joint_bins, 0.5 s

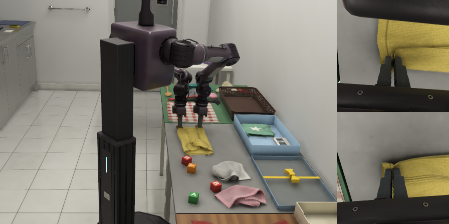R joints 85 4 -128 78 -51 4 22, 450 -16 831, -3 1 -100, -58 -81 0, 2. L joints 61 24 -98 98 -72 -30 125, 357 49 832, 2 -2 -100, -58 -81 0, 5. Torso joints 828. Base. Camera -1079 -1383 1705, 64 68 -37, 74 -67 4

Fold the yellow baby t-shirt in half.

142 143 135 151 122 134 129 0 149 126 118 151 123 135 156 0 128 128 128 128
